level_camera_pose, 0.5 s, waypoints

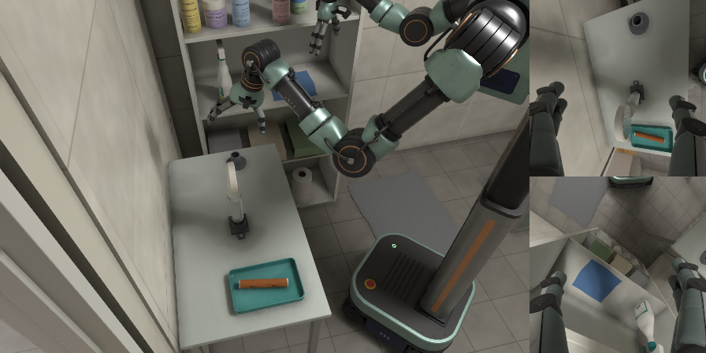R 187 737 1292, 0 100 0, -60 0 -80, 126, tips 0 -75 146, 12 74 147, -12 74 147. L -107 732 855, -34 94 8, 94 34 -1, 126, tips 0 75 145, 12 -74 146, -12 -74 146. Base. Camera 1069, -3 74 67, 100 4 0
R547684573500600500440500420126t500500500i500500500m500500500 L473683464466594508594534499126t500500500i500500500m500500500 B500500500

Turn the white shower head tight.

L473683464467594508594534499126i500499500
